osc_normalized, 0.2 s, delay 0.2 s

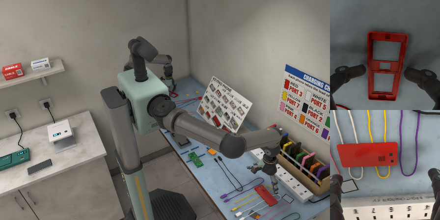R 455 -522 927, 0 1 -100, 0 100 1, 126, tips 0 -76 145, 23 103 129, 0 74 147, -23 103 129. L 463 603 861, 0 1 -100, 95 33 0, 52, tips 0 36 132, 23 -101 131, 0 -34 133, -23 -101 131. Base. Camera -286 -1141 2066, 29 75 -59, 90 -43 -10

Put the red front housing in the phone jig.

[0.000, 0.000, 0.000, 0.000, 0.000, 0.000, -1.00, 0.000, 0.000, 0.000, 0.000, 0.000, 0.000, 0.000, 0.000, 0.000, 0.000, 0.000, 0.000, -0.002, 0.002, -0.004, 0.000, 0.000, 0.000, 0.17, 0.000, 0.000, 0.000, 0.000, 0.000, 0.000, 0.000, 0.000, 0.000, 0.000, 0.000, 0.000, 0.000, 0.000, 0.000]
